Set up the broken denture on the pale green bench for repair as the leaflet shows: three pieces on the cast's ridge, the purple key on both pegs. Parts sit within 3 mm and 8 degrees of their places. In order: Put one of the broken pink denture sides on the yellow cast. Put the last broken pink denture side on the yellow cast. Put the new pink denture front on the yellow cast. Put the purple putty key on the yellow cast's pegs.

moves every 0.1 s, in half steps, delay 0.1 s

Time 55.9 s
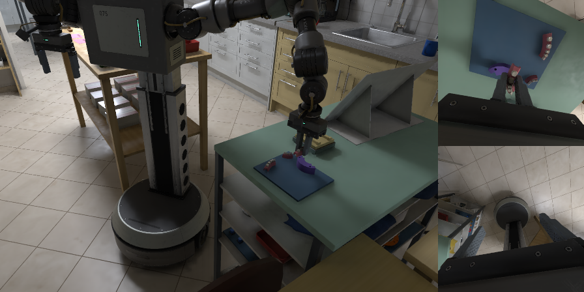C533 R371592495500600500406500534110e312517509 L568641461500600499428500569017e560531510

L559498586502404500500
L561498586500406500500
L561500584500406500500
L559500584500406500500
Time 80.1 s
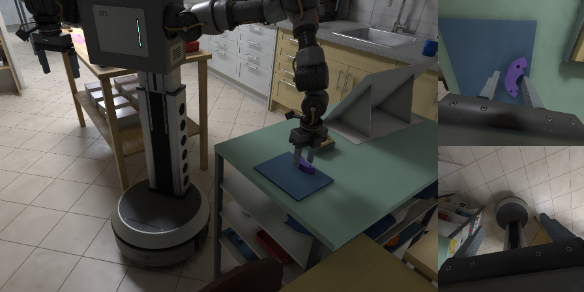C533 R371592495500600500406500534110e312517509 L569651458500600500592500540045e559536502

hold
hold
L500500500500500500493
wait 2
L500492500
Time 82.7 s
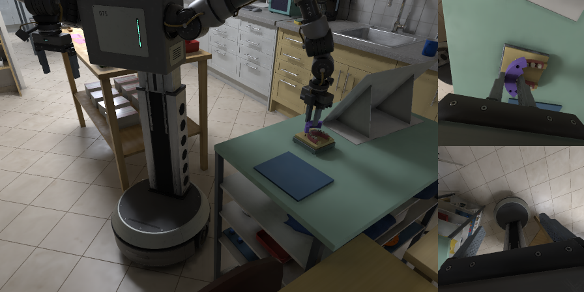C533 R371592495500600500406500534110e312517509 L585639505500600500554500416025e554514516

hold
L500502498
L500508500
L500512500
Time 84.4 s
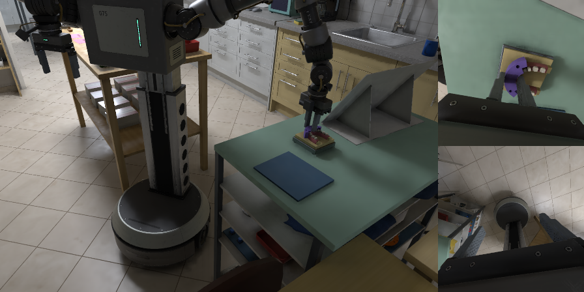C533 R370592495500600500406500534110e312517509 L585645505500600500554500416032e557518516

L500498500
L500486500
L500468500500500500533
L500440502
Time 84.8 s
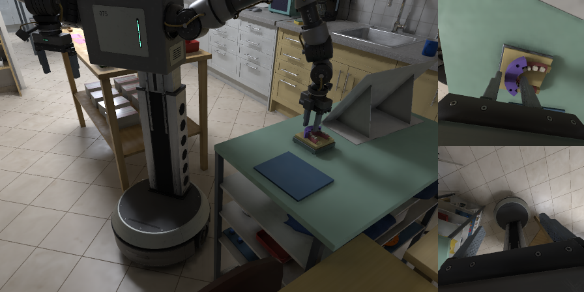C533 R371592495500600500406500534110e312517509 L585643505500600500554500416037e556517516

L500416502
L498404500
L498406500
L500428500
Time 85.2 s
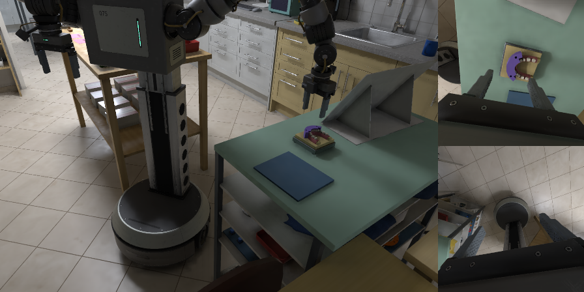C533 R370592495500600500406500534110e312517509 L585625505500600500554500416070e549505518

L500460500
L502482500
hold
hold
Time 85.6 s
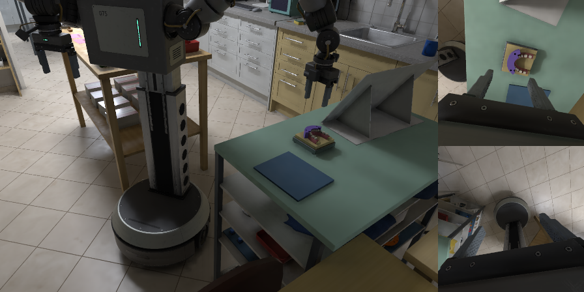C533 R370592495500600500406500534110e312517509 L585617505500600500554500416070e544498520

hold
L498500500
hold
hold
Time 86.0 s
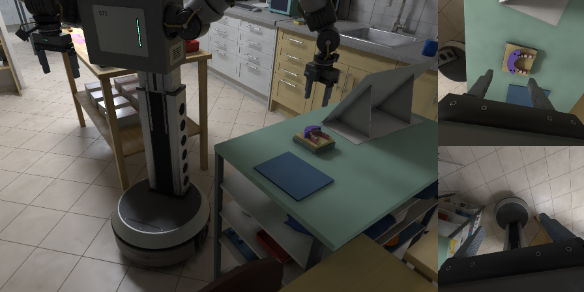C533 R370592495500600500406500534110e312517509 L585617505500600500554500416070e544498520

hold
hold
hold
hold
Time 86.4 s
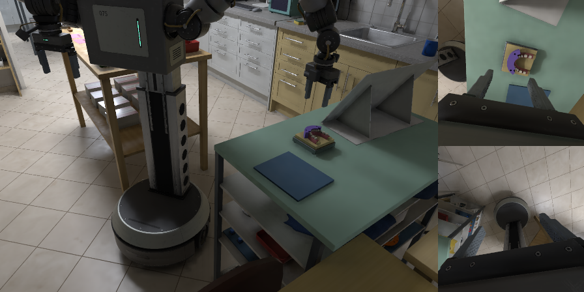C533 R371592495500600500406500534110e312517509 L585618505500600500554500416070e544498520

hold
hold
hold
hold
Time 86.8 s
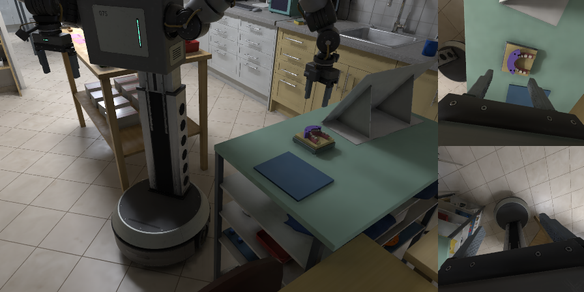C533 R370592495500600500406500534110e312517509 L585617505500600500554500416070e544498520

done
